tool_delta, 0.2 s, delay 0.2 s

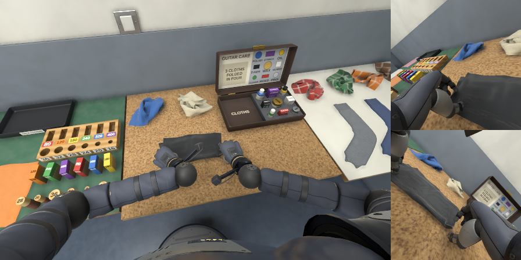R 117 662 341, -3 94 34, -30 -33 89, 16, tips 15 25 124, 15 69 125, 6 43 74, -10 40 66, -21 39 59. L -110 662 327, -3 94 34, 79 23 -56, 16, tips 15 -25 124, 15 -68 126, 6 -44 74, -10 -40 66, -21 -39 59. Base. Head -8 55. Camera 692, 0 82 58, 100 0 0

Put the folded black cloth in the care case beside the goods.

R500501495501501499501t500500500i500500500m500500500r500500500l500500500 L499499494499498503502t500502500i500498500m500500500r500500500l500500500 B500500500 E499500
